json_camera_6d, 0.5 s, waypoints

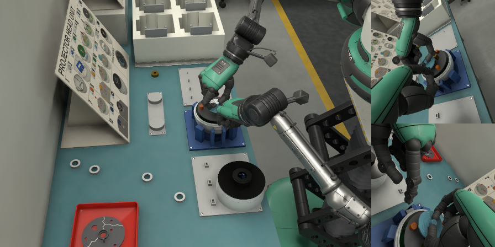R 82 -47 1131, -4 74 68, -81 37 -45, 1, tips 18 35 106, 18 57 108, 7 45 63, -10 42 56, -22 42 51. L 129 21 1033, -4 68 74, 39 69 -61, 0, tips 33 -78 95, 29 -110 122, 5 -40 64, -10 -37 59, -22 -38 55. Base. Camera 1672, 0 -71 -71
{"right": {"position": [0.082, -0.047, 1.131], "rotation": [0.587, 0.565, -0.580, -0.809, 0.374, -0.454], "gripper": 0.001, "thumb": [0.018, 0.035, 0.106], "index": [0.018, 0.057, 0.108], "middle": [0.007, 0.045, 0.063], "ring": [-0.010, 0.042, 0.056], "little": [-0.022, 0.042, 0.051]}, "left": {"position": [0.129, 0.021, 1.033], "rotation": [0.921, -0.263, 0.286, 0.387, 0.688, -0.614], "gripper": 0.000, "thumb": [0.033, -0.078, 0.095], "index": [0.029, -0.110, 0.122], "middle": [0.005, -0.040, 0.064], "ring": [-0.010, -0.037, 0.059], "little": [-0.022, -0.038, 0.055]}, "base": [0.000, 0.000, 0.000]}

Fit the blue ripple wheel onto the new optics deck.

{"right": {"position": [0.082, -0.038, 1.140], "rotation": [0.587, 0.565, -0.580, -0.808, 0.374, -0.454], "gripper": 0.000, "thumb": [0.019, 0.043, 0.101], "index": [0.021, 0.048, 0.103], "middle": [0.007, 0.044, 0.063], "ring": [-0.010, 0.042, 0.057], "little": [-0.022, 0.042, 0.050]}, "left": {"position": [0.129, 0.021, 1.033], "rotation": [0.921, -0.263, 0.286, 0.387, 0.688, -0.614], "gripper": 0.000, "thumb": [0.033, -0.078, 0.095], "index": [0.028, -0.109, 0.122], "middle": [0.005, -0.040, 0.065], "ring": [-0.010, -0.038, 0.059], "little": [-0.022, -0.038, 0.055]}, "base": [0.000, 0.000, 0.000]}
